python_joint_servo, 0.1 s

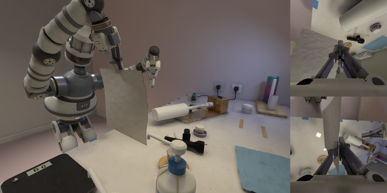R joints 152 8 84 28 -42 -111 35, 492 -60 320, -8 47 -88, 1 88 47, 1. L joints 147 52 87 89 -59 -77 -19, 500 179 228, 29 -50 -81, 86 50 0, 0. Torso joints 347. Camera 915 -441 337, -58 78 -23, 80 60 1
right.servo_j([2.658, 0.138, 1.468, 0.486, -0.727, -1.932, 0.619])
right.gripper.move(0.001)
left.servo_j([2.566, 0.914, 1.520, 1.559, -1.037, -1.352, -0.328])
left.gripper.move(0.000)
torso.move(0.347)

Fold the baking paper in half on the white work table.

right.servo_j([2.658, 0.138, 1.467, 0.485, -0.728, -1.933, 0.618])
right.gripper.move(0.000)
